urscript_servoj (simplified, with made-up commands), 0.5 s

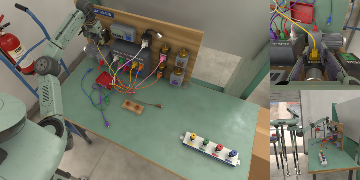R joints -46 109 75 55 -96 -106 -14, 842 177 241, 12 -1 -99, -2 100 -1, 32. Torso joints 598. Base. Camera 160 -480 1008, 48 30 -83, 45 -89 -6
servoj([-0.8061, 1.8972, 1.3043, 0.9677, -1.6828, -1.8539, -0.2422])
rq_move(187)
set_torso([0.598])
set_base([0.000, 0.000, 0.0000])

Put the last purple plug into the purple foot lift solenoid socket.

servoj([-0.9551, 1.9413, 1.2515, 1.1730, -1.7823, -1.8815, -0.3355])
